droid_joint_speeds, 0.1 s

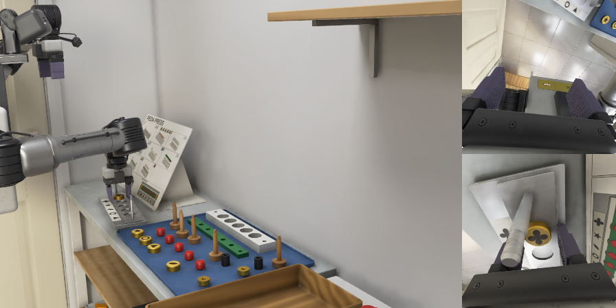R joints 91 -8 -108 70 97 -73 3, 505 147 32, 0 0 -100, 96 -27 0, 52. L joints 132 38 -78 112 138 -108 86, 309 140 468, 0 0 -100, 0 -100 0, 94. Torso joints 292. Base. Camera -292 -1592 596, 58 78 -22, 80 -60 -3

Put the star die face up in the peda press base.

[0.05, 0.04, 0.03, 0.08, 0.01, -0.03, 0.03, 0.45, 0.00, 0.00, 0.00, 0.00, 0.00, 0.00, 0.00, 0.00, 0.000, 0.000, 0.000, 0.00]
